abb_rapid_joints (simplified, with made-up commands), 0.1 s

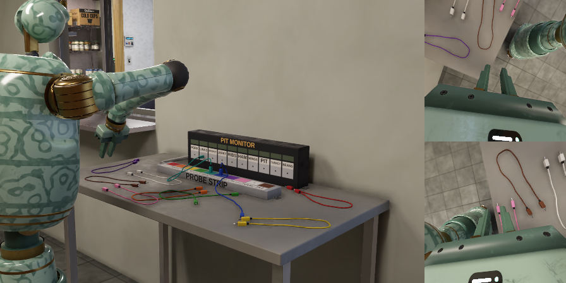R joints 108 11 -112 111 98 -45 24, 373 96 964, 1 49 -87, 100 -2 0, 22. L joints 120 89 -98 120 145 -110 -8, 367 367 1083, 6 -29 -96, -98 -22 0, 23. Torso joints 327. Base. Camera -594 -1349 1311, 72 68 -18, 69 -73 0
T_ROB_R: MoveAbsJ [108.1,11.0,-112.3,110.8,98.2,-44.7,24.1], v10, fine, tool0;
T_ROB_R: g_MoveTo 22.5;
T_ROB_L: MoveAbsJ [119.9,88.6,-97.8,120.4,145.2,-109.5,-8.0], v10, fine, tool0;
T_ROB_L: g_MoveTo 22.9;
Set_torso [327.4];
Set_base [0.0,0.0,0.0];

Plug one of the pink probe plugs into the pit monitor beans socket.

T_ROB_R: MoveAbsJ [103.5,10.4,-114.8,109.2,91.5,-42.7,25.2], v300, fine, tool0;
Set_base [-0.1,0.0,0.0];
